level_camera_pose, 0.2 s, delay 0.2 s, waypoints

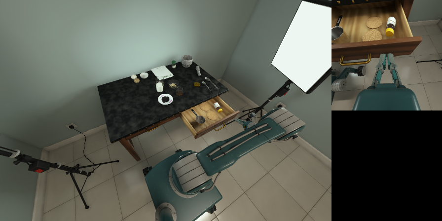R 554 731 455, -36 48 80, 91 -1 41, 3. Base. Camera 837, 0 80 60, 100 0 0
R639683364464548580591499541003 B500500500

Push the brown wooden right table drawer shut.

R638693362460540582590499544000
